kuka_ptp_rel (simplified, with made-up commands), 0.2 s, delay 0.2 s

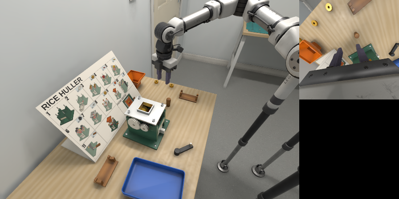R joints 76 102 -98 111 -81 79 -16, 671 -177 161, -1 -1 -100, -75 66 0, 43. Torso joints 651. Base. Camera 669 437 614, 8 -71 -69, -100 -9 -2

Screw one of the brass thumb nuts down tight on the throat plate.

PTP_REL {A1 3.64, A2 -3.18, A3 -3.62, A4 -3.85, A5 -2.52, A6 -2.51, A7 -24.07}
